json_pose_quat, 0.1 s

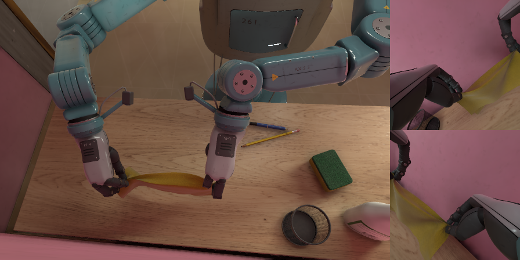R 678 -318 158, 18 16 -97, 97 16 21, 0, tips 16 31 124, 22 45 124, 4 46 125. L 657 -126 158, 21 -16 -96, -98 -2 -21, 0, tips 16 -41 123, 23 -53 125, 4 -59 123. Camera 794 -104 717, -41 -11 -91, -9 99 -8
{"right": {"position": [0.678, -0.318, 0.158], "rotation": [0.021, 0.638, 0.761, 0.119], "gripper": 0.000, "thumb": [0.016, 0.031, 0.124], "index": [0.022, 0.045, 0.124], "middle": [0.004, 0.046, 0.125]}, "left": {"position": [0.657, -0.126, 0.158], "rotation": [0.017, -0.700, 0.701, -0.133], "gripper": 0.000, "thumb": [0.016, -0.041, 0.123], "index": [0.023, -0.053, 0.125], "middle": [0.004, -0.059, 0.123]}}

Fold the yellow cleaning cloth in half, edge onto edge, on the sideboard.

{"right": {"position": [0.662, -0.321, 0.141], "rotation": [0.032, 0.639, 0.757, 0.128], "thumb": [0.017, 0.051, 0.118], "index": [0.019, 0.035, 0.119], "middle": [0.005, 0.040, 0.122]}, "left": {"position": [0.641, -0.127, 0.141], "rotation": [0.029, -0.698, 0.701, -0.147], "thumb": [0.017, -0.055, 0.117], "index": [0.020, -0.040, 0.120], "middle": [0.004, -0.058, 0.123]}}
